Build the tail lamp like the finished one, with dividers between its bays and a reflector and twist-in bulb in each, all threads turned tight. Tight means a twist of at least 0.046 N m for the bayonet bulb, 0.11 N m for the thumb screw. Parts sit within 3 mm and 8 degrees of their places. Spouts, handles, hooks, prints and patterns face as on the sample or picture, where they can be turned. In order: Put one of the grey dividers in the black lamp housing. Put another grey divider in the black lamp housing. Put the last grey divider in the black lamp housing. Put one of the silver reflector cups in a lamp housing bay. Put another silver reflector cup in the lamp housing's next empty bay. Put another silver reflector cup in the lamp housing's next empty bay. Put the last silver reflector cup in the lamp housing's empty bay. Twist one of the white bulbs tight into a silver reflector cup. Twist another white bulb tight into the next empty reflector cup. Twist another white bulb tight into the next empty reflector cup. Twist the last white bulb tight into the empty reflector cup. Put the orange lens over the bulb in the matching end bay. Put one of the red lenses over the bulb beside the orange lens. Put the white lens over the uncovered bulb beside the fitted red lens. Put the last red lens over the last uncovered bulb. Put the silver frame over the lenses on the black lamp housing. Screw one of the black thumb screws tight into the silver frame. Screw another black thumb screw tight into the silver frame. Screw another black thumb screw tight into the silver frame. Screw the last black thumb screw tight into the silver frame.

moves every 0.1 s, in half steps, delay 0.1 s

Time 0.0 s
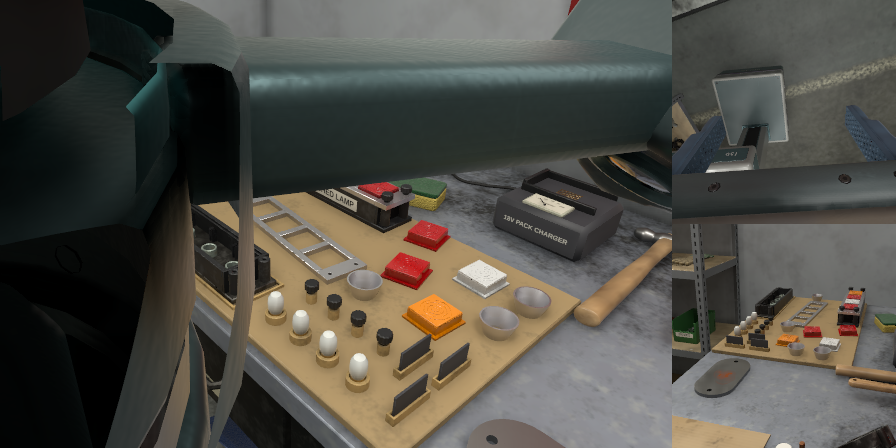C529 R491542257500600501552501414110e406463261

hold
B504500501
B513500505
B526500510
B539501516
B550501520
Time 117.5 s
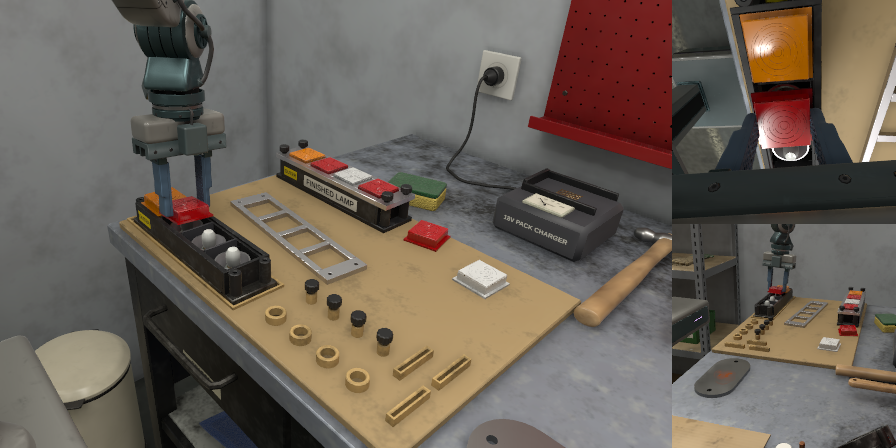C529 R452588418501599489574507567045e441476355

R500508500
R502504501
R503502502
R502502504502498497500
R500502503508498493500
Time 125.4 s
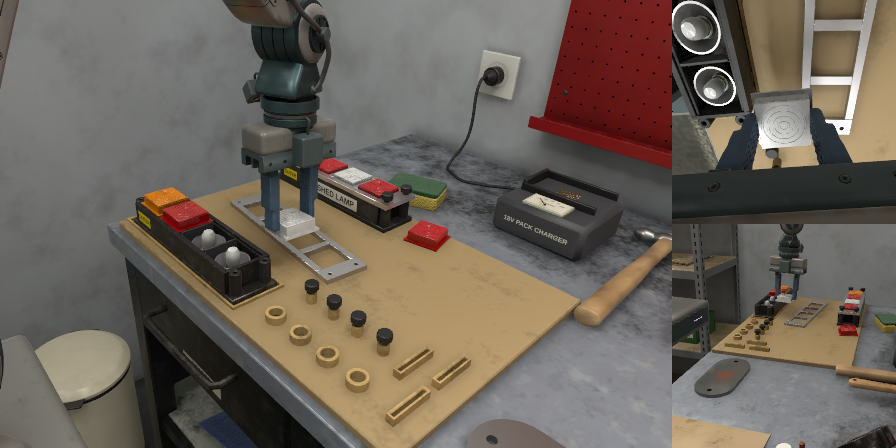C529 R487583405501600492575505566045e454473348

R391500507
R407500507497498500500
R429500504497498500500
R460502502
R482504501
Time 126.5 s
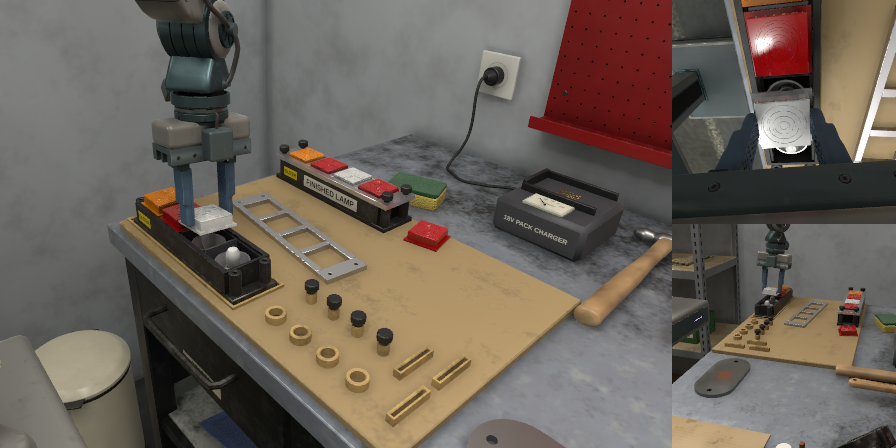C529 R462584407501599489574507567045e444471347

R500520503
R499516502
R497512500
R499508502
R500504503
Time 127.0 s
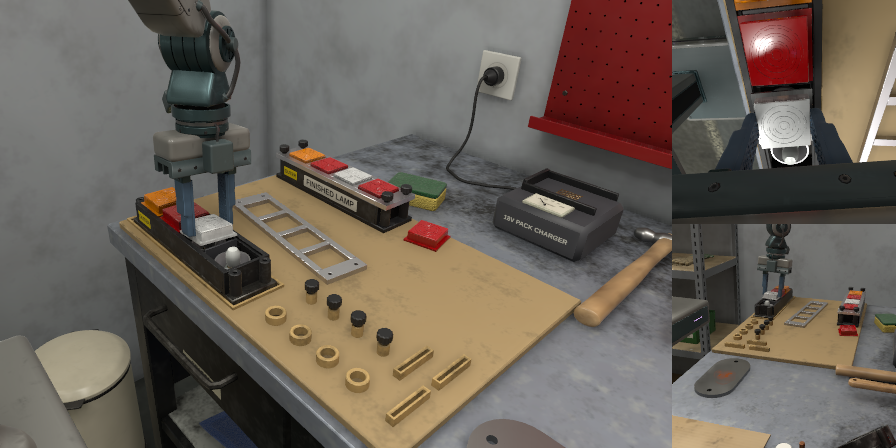C529 R462588407501599489574507567045e444473350

R503502502501500498500
R503502502504500495500
R502502501508500493500
R499504502508498493500
R497502500507500498500
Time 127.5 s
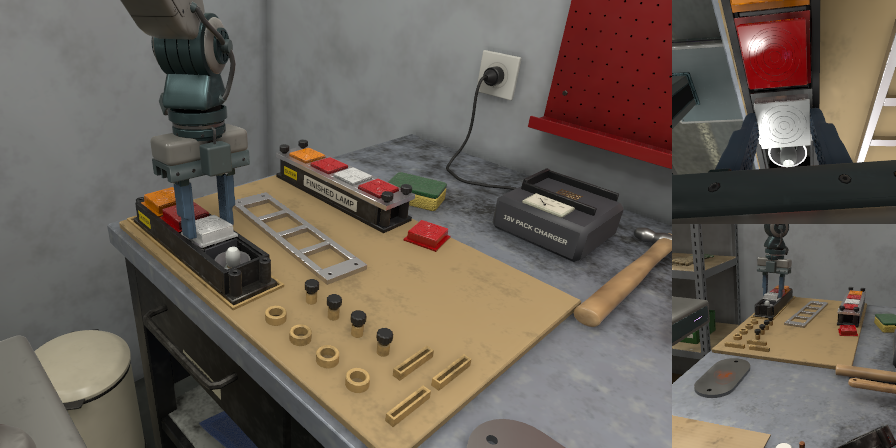C529 R462589408504600492574502568045e444473349

R497502500506500502500
R500504500508500506500
R501504498508500506500
R501506498508500506500
hold
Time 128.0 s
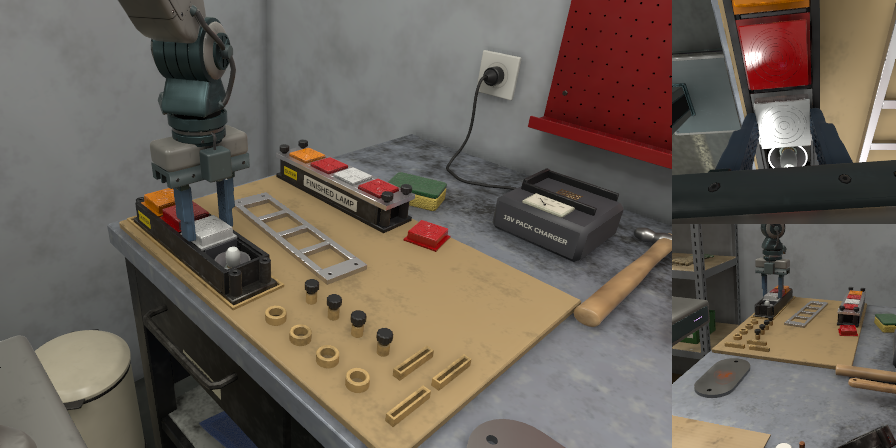C529 R462590408501600499574500568045e444471347

hold
hold
R500504500500500500510
R500504500500500500509
R500502500
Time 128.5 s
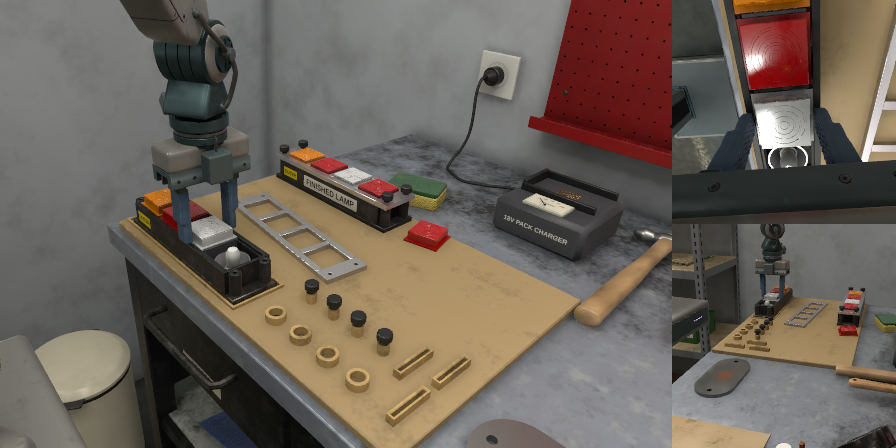C529 R462590408500600500574500568055e445471346

hold
R501490498
R504476501
R522458507500498500500
R550444513500496500500
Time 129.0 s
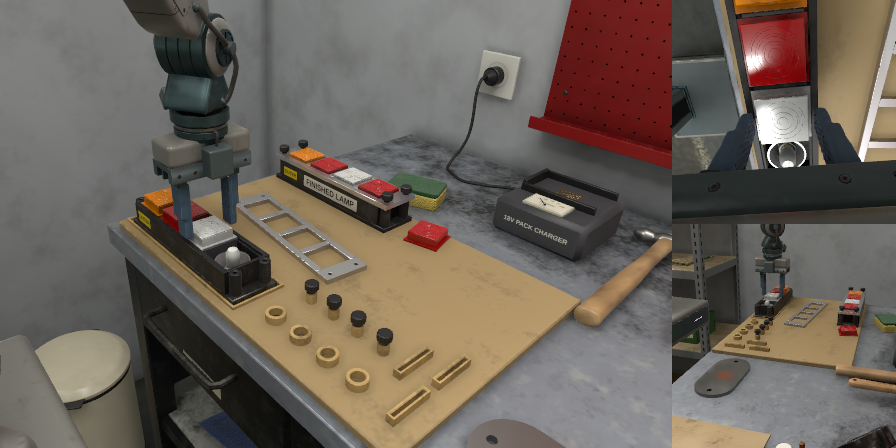C529 R463587408500600500573500568054e445471345

R581450522500494500504
R601470527500492500500
R611490530500490500500e538522536
R614498532500490500500
R612500531500490500500
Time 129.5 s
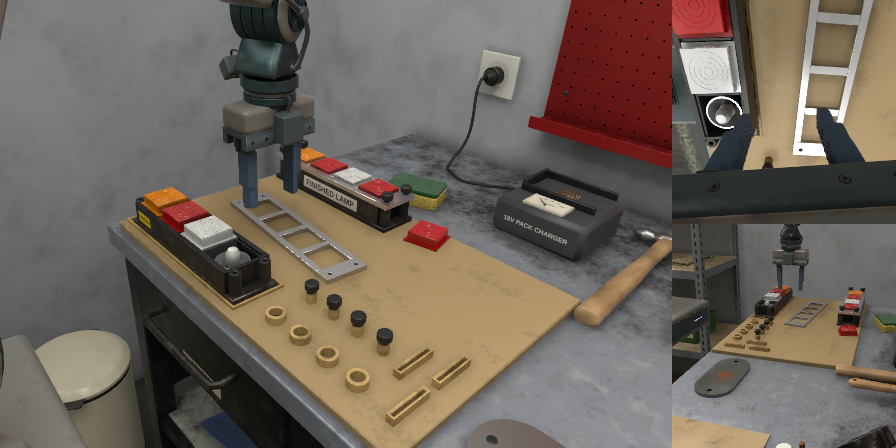C529 R485579414500600500569500573058e452472347

R614502532500490500500
R614502532501490498500
R612502531501490498500
R612500531500490500500
R612500531500490500500
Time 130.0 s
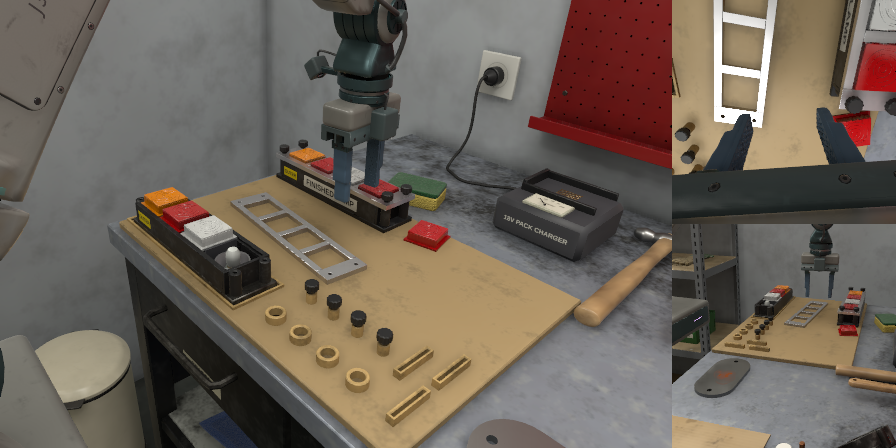C529 R514579422500600500562500579058e466482357

R610514531500492500500
R602536528501492498500
R580556521501492498500
R549568512e532554527
R519558505
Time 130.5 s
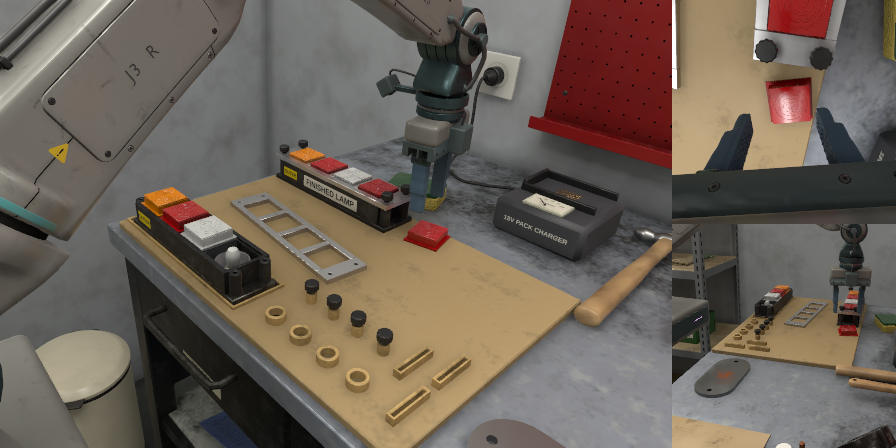C529 R539587429499600500556500583058e483499366

R503536502
R502512501
R500502500
hold
hold
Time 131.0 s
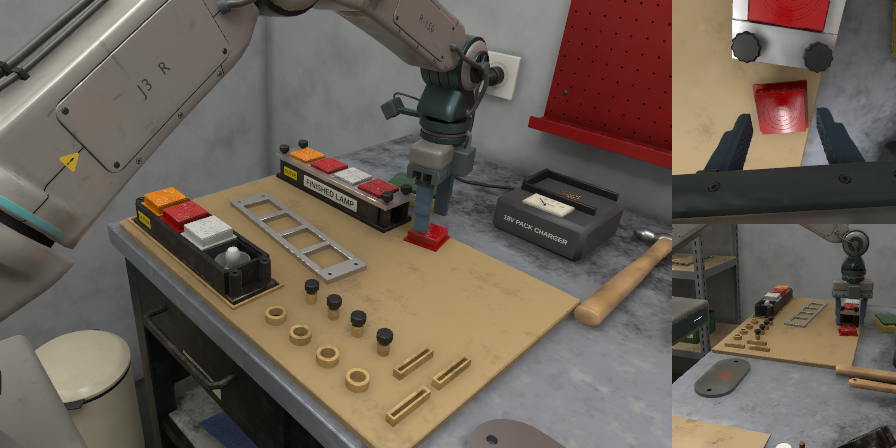C529 R540593430500600500556500583058e485504368

hold
R498512499
R497522498
R497528498
R498524499
R500516500
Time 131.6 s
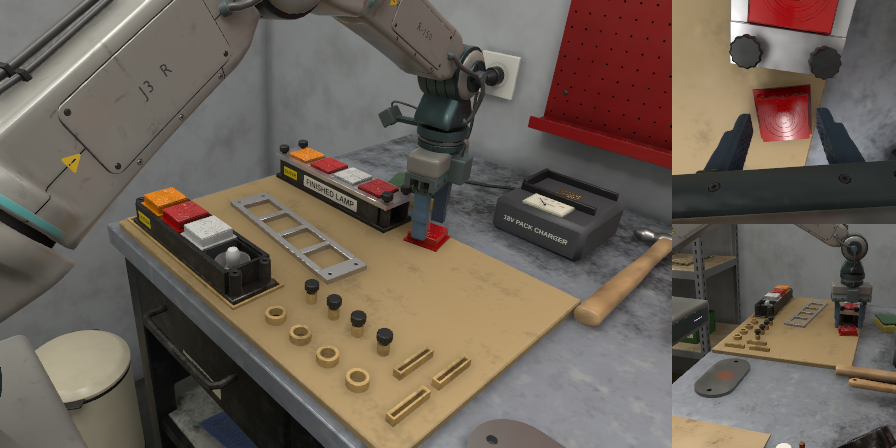C529 R540597429500600500556500583058e486504369

hold
R500500500500498500500
R501498498500498500482
hold
hold
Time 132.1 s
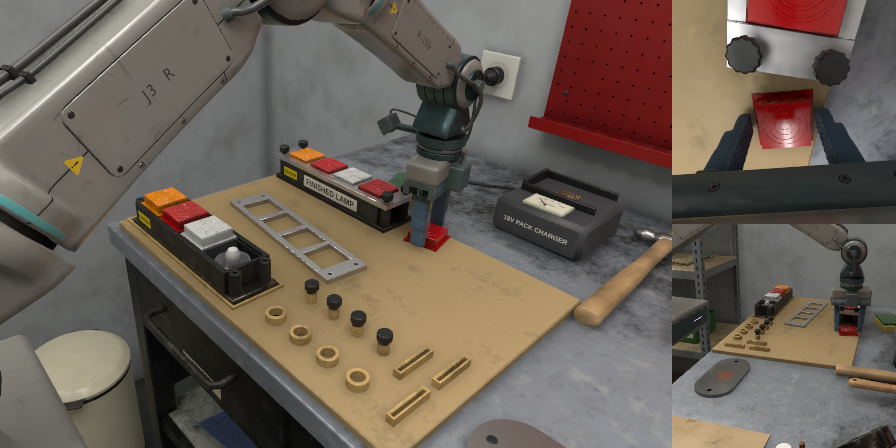C529 R540599429500600500555500584046e486505369

hold
R499498502
R500484500500500500490
R498466499
R492434497500502500500
R482414491
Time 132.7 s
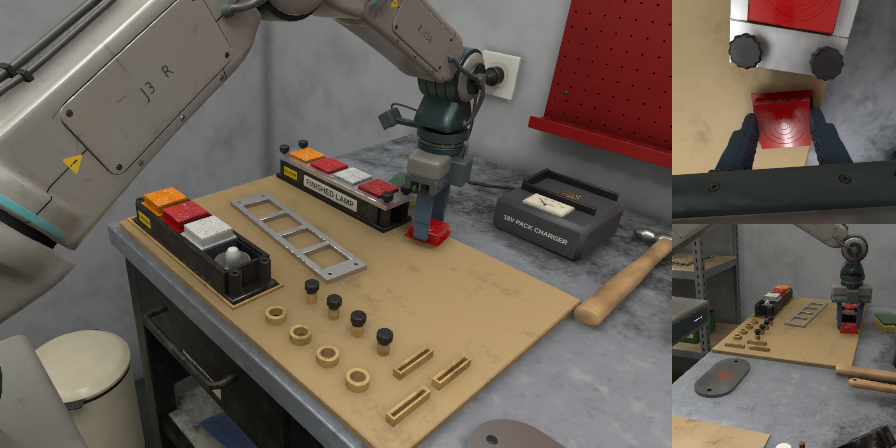C529 R540596429500600500555500584045e486504368

R456414479498504499500
R430436466496508499500
R410464456494510498500
R402486450493510500500
R398498449494510501500
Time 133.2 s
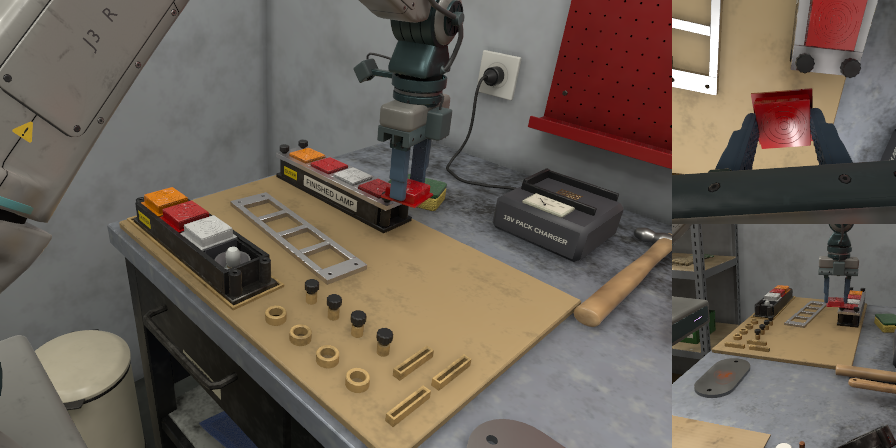C529 R527579423501600498559501581045e475488361

R398498449494510501500e434450465
R398498449496510499500
R397498451496510499500
R398500449494510501500
R399500451494512501500
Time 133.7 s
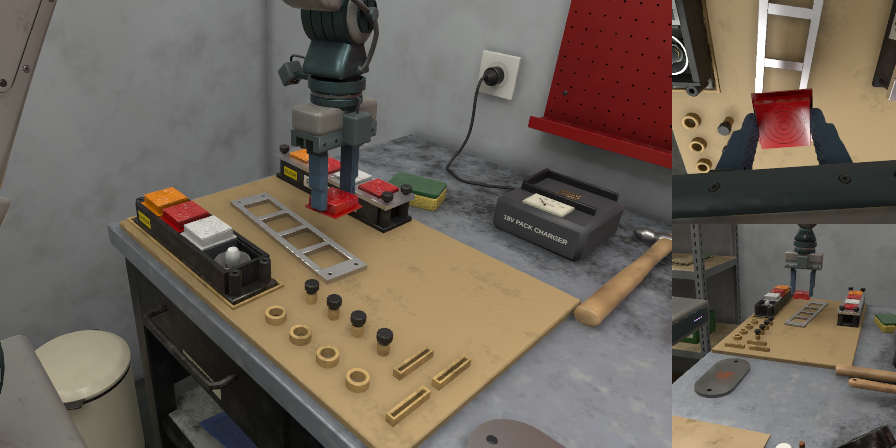C529 R500578410502600494566503575045e458475350

R399504451494512501500
R402508453494510501500
R419520461496508499500
R442530473497506500500
R470526487
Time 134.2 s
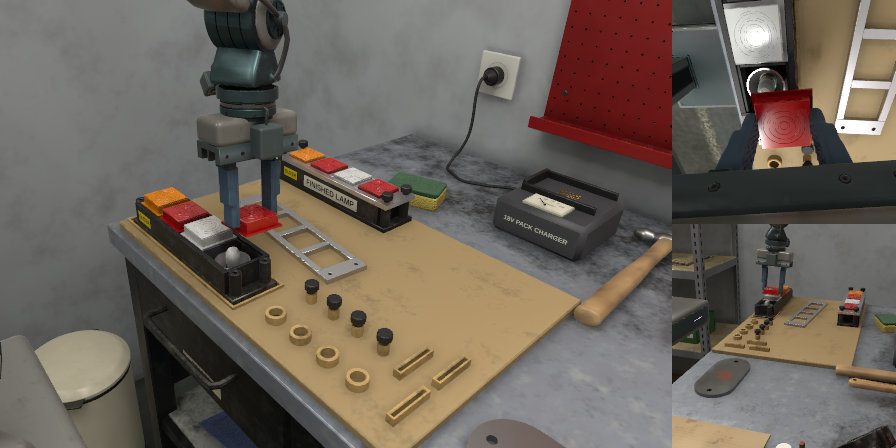C529 R476580398501599490573506568045e448469340

R491516496
hold
hold
R500500500
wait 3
R500508500
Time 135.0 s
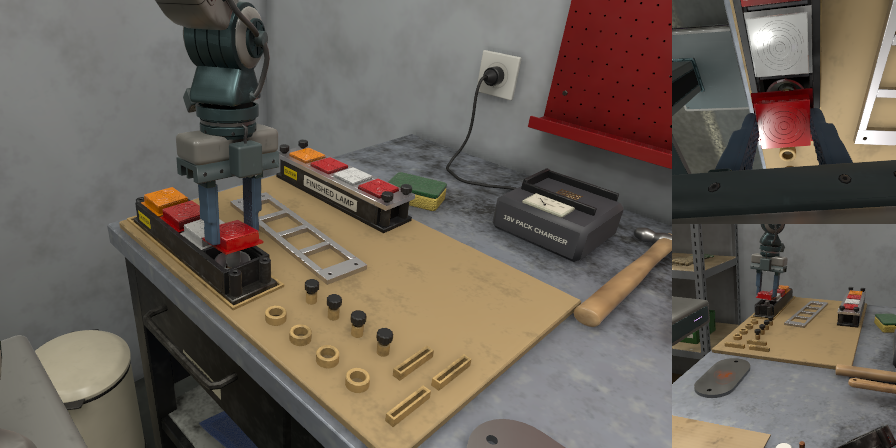C529 R472584396501599489574507567045e447469341

R499518502
R499520502500498500500
R499516502
R499512502
R499508502
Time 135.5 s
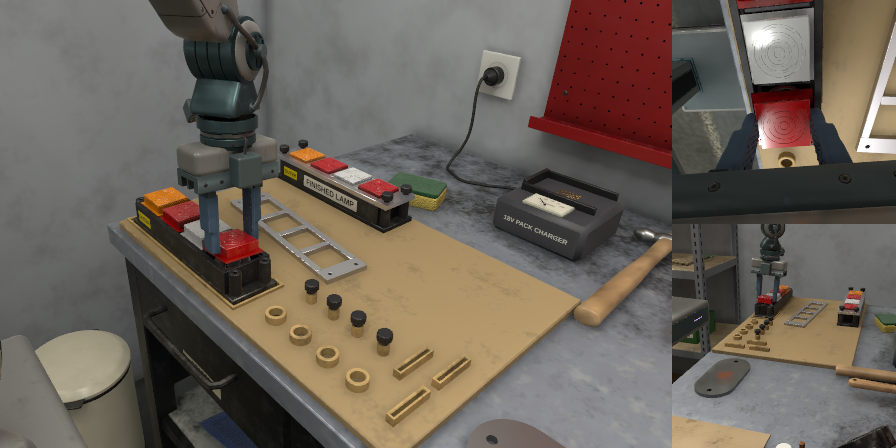C529 R472588397501599489573507568045e448470343

R502504504
R503502502501500498500
R503502502504500495500
R499502502506500492500
R497502500508500493500
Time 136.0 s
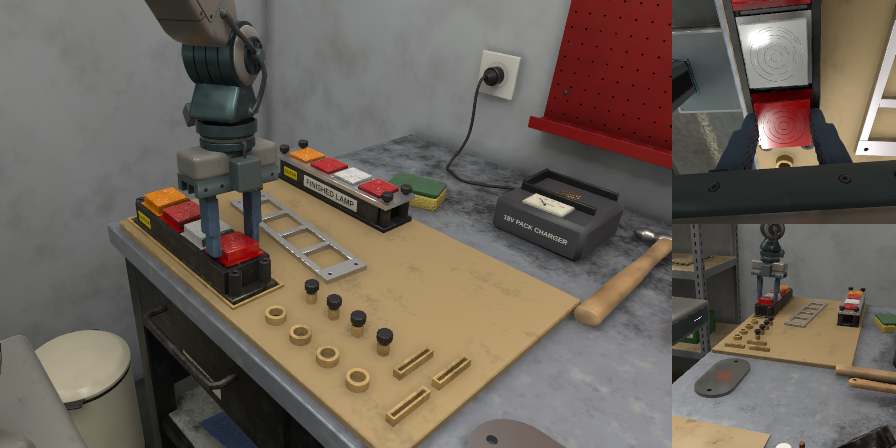C529 R472589397503600491573504568045e448470344

R497502500507500498500
R498502499506500502500
R500504500508500506500
R501504498508500506500
R501504498508500506500
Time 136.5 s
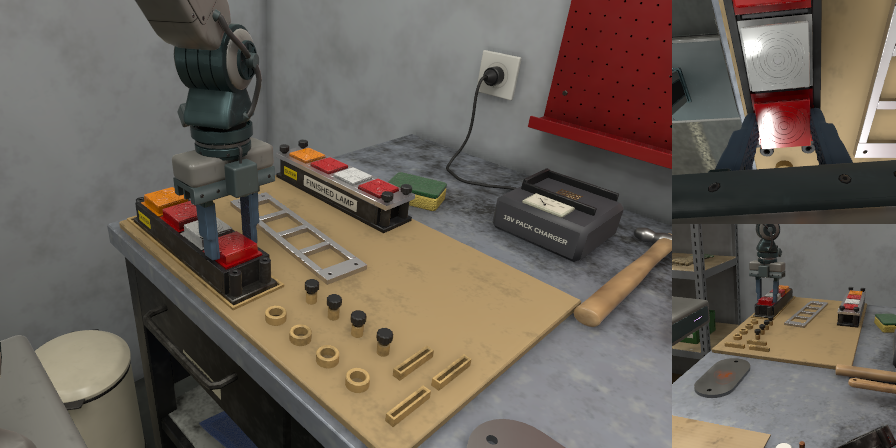C529 R472590397502600498573500568045e448469341

R501504498
hold
hold
R501504498500500500510
R501504498500500500509
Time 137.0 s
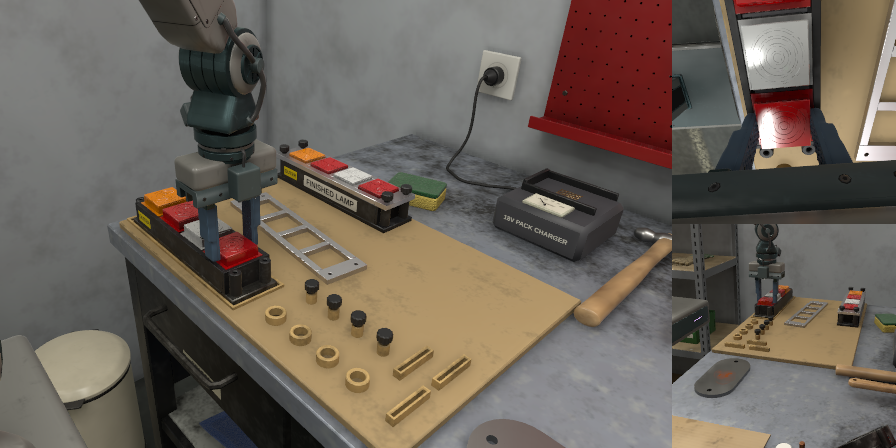C529 R472590397500600500573500568045e448469340

hold
R500500500
R500496500
R500484500
R504470508
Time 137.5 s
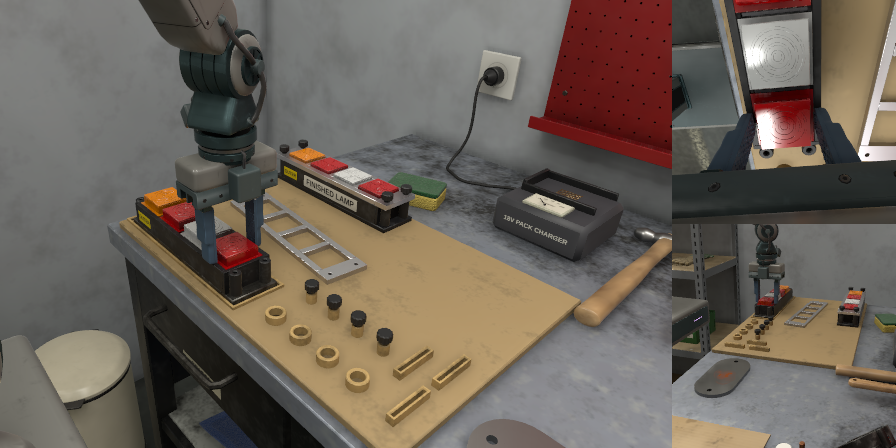C529 R472590397500600500573500568054e449469341

R519460535500502500500
R536462565500506500525
R549476588500510500500e513526555
R554492597500510500500e518538572
R554512597500510500500e525548582
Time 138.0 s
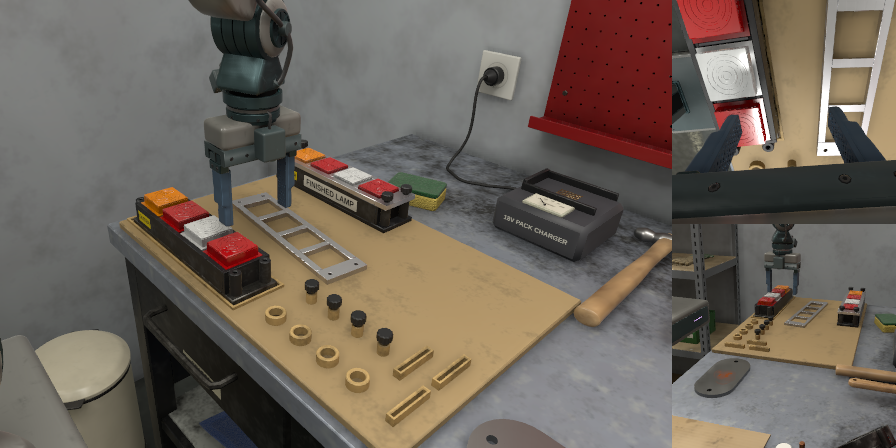C529 R479582411500600500576500564079e450471344

R552528590500510500500
R537546564
R519554537
R506542515
R504520505
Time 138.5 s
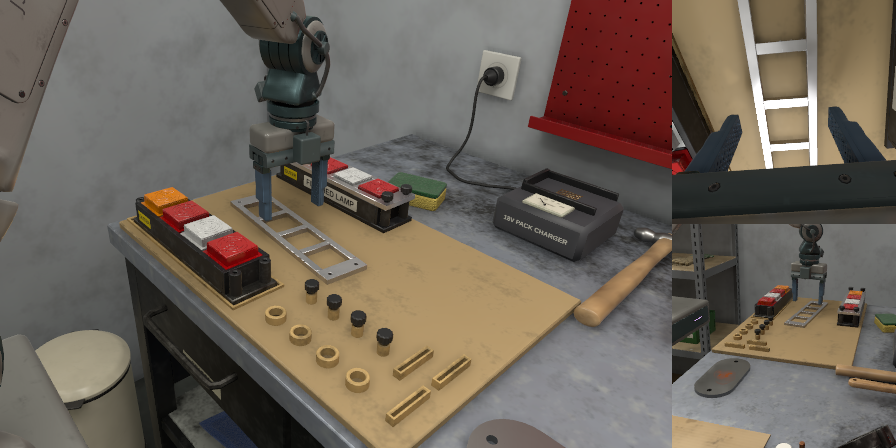C529 R489591428500600499580501560079e456483362

R500506500
hold
R500500500500502500500
hold
hold
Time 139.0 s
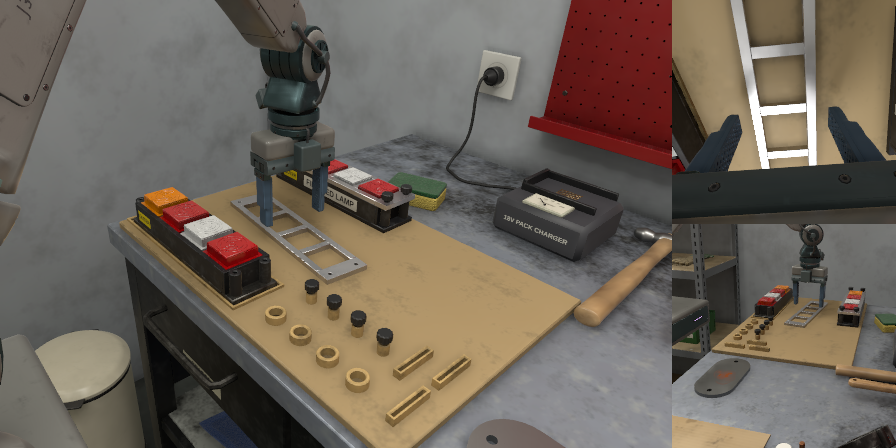C529 R489593428500600500580500560079e457484364

R498514499
R498528499
R498538499
R500534500
R500522497
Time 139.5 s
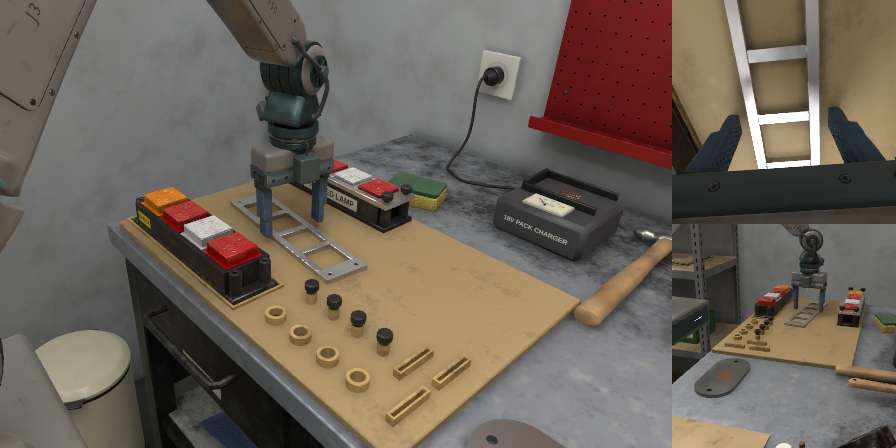C529 R489598428500600500580500560079e458486366

hold
R500500500
hold
R500500500500500500482
hold
hold
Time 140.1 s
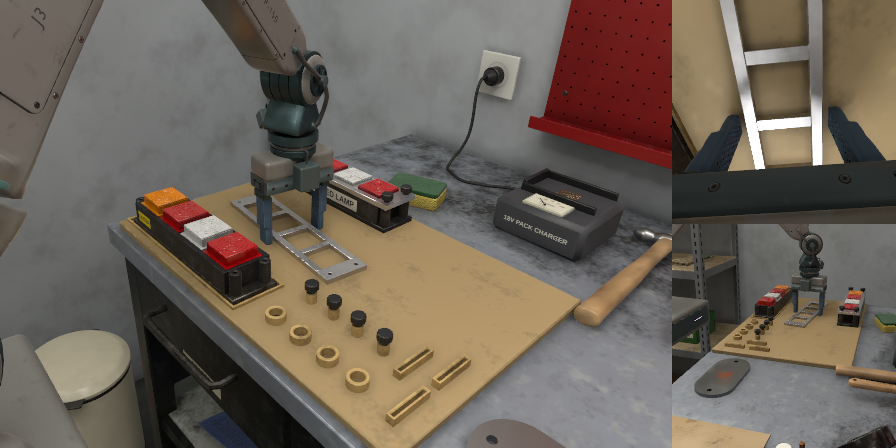C529 R489600428500600500580500560070e458487367

hold
R500492500
R500478500
R496454499501500498490
R488428496
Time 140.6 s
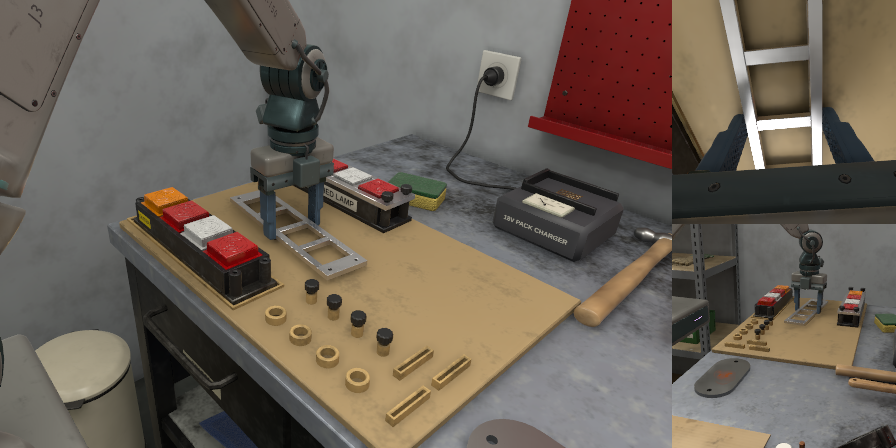C529 R489597428500600500580500560067e458486366

R470418487500498500500
R444428477499494502500
R419452468499490502500
R404476464500488500500
R411494465500488500500e458474463
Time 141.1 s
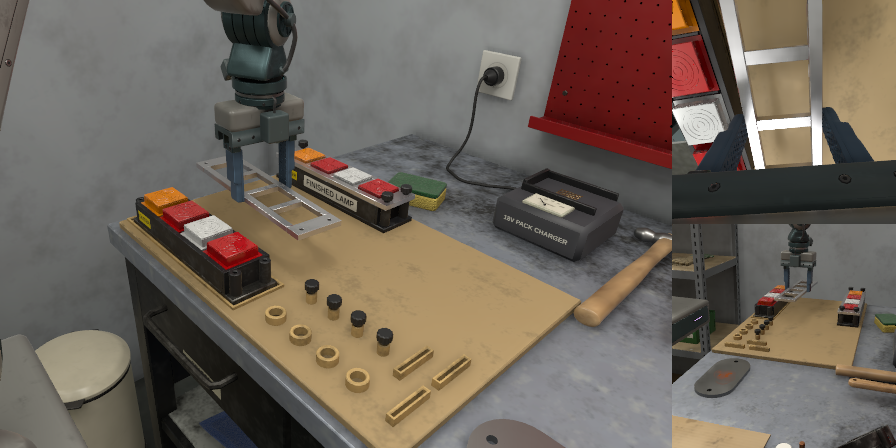C529 R476581423500600500577500564067e451476355

R426500471500492500500
R452502481499494502500
R474504491
hold
R500504500
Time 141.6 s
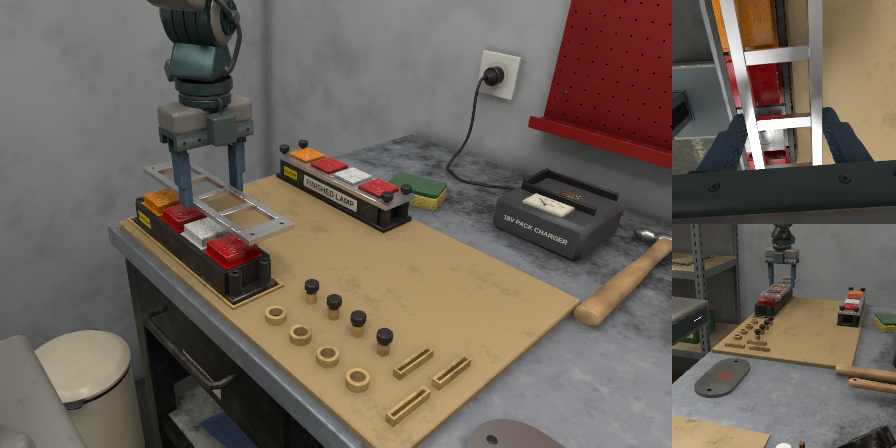C529 R462582417500600500573500568067e444472348

R501500498
hold
hold
R495502496502500497500
R490508490504500495500
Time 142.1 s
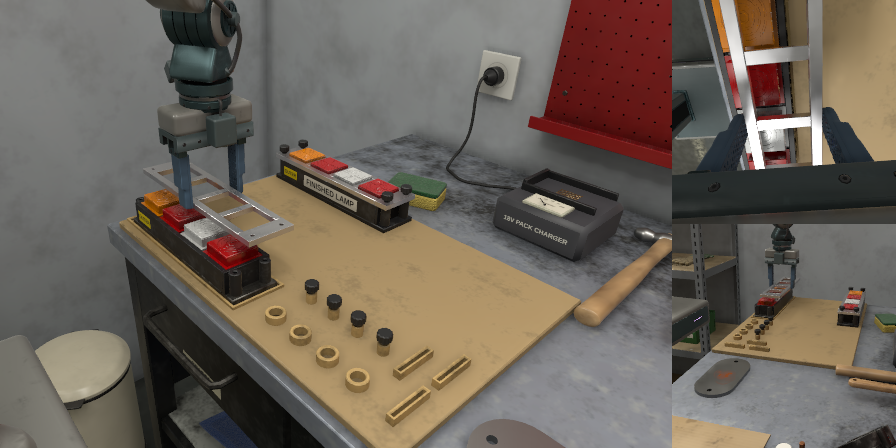C529 R462582417500600500573500568067e444472348

R479512481508500493500
R475516476509500492500
R479518481508500493500
R489516489504500495500
R499510494
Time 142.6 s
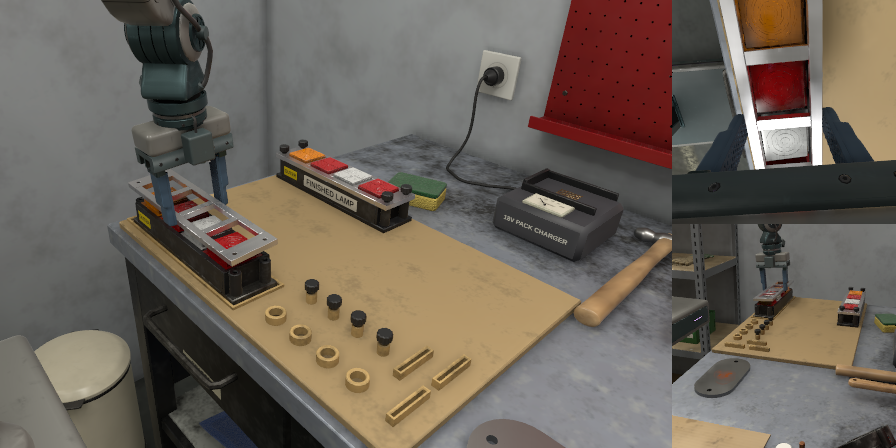C529 R457586413506600506573492567067e441470345

hold
R501500498
R499500502
R496500502
R495500504
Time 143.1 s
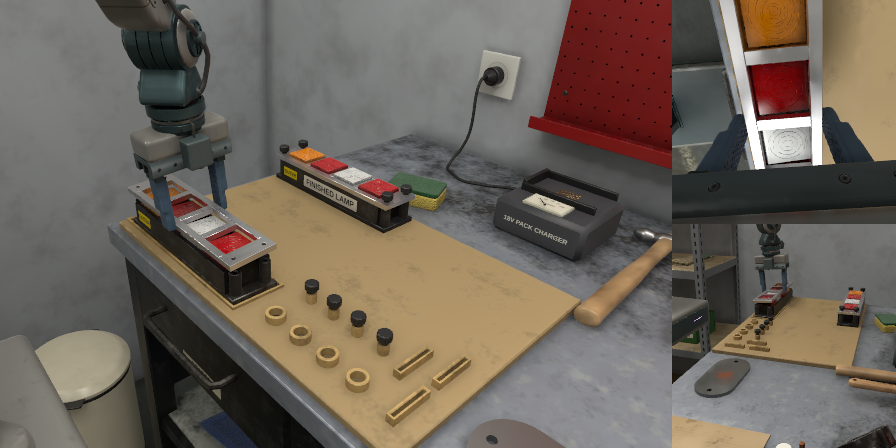C529 R457587413506600506573491567067e440470345

R499500502
R503502500
R504502501
R504500501
R503500502498500503500
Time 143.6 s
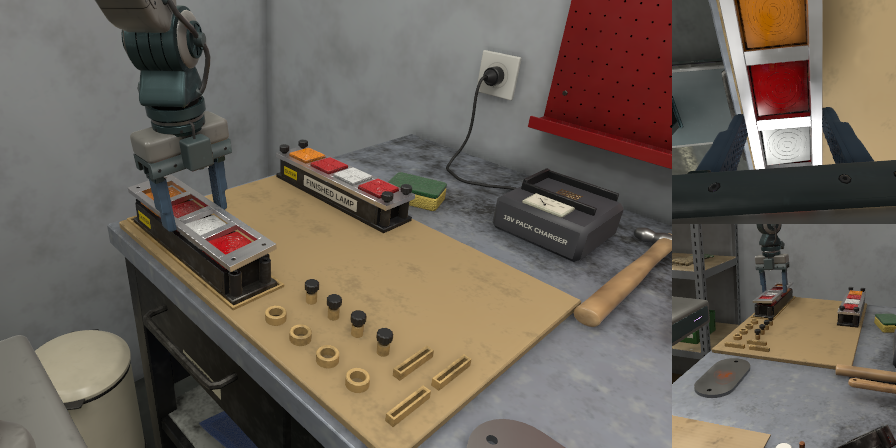C529 R457587413506600506573491568067e441470345

R502502501495500506500
R500504500493500510500
R500506497494500508500
R501506498496500505500
R498506499496500502500
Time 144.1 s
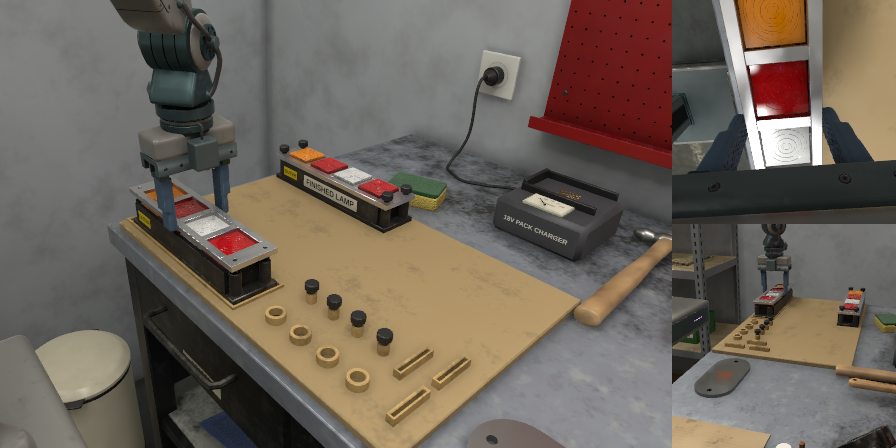C529 R457588413501600501574498568067e443471348

hold
hold
hold
R501504498
R500508500
R500510500
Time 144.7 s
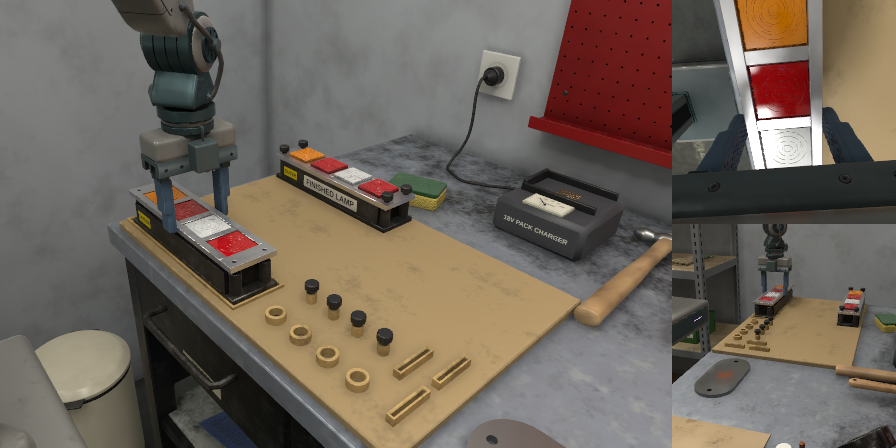C529 R457589413500600500574500568067e443472349

R500508500
hold
hold
R500502500500500500511
hold
